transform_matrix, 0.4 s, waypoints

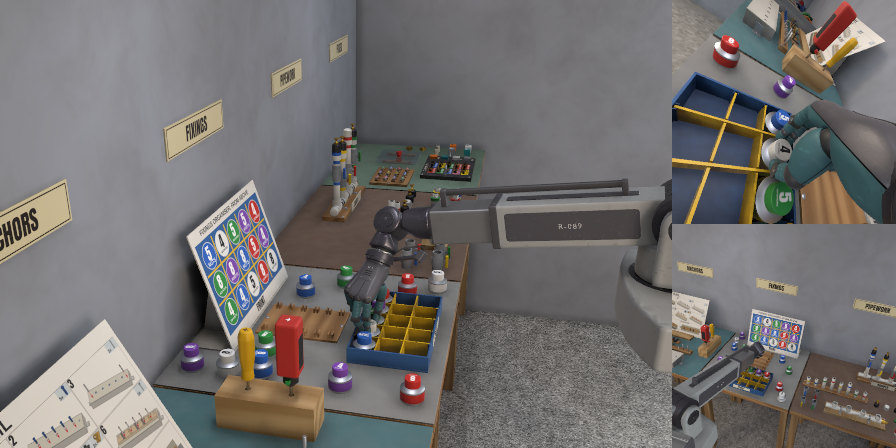R 654 -2 852, 0 0 -100, 40 92 0, 28, tips 15 25 122, 24 68 123, 6 69 123, -8 29 64, -18 31 56. Base. Camera 428 1379 1639, 20 -91 -36, -98 -21 -1
matrix: -0.916 0.400 -0.001 0.654 0.400 0.916 -0.005 -0.002 -0.001 -0.005 -1.000 0.852; gripper: 0.028; thumb: 0.015 0.025 0.122; index: 0.024 0.068 0.123; middle: 0.006 0.069 0.123; ring: -0.008 0.029 0.064; little: -0.018 0.031 0.056
base: 0.000 0.000 0.000

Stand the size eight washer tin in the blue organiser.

matrix: -0.917 0.400 -0.001 0.654 0.400 0.917 -0.005 -0.001 -0.001 -0.005 -1.000 0.865; gripper: 0.033; thumb: 0.015 0.023 0.122; index: 0.024 0.071 0.123; middle: 0.006 0.072 0.123; ring: -0.008 0.029 0.067; little: -0.017 0.031 0.058
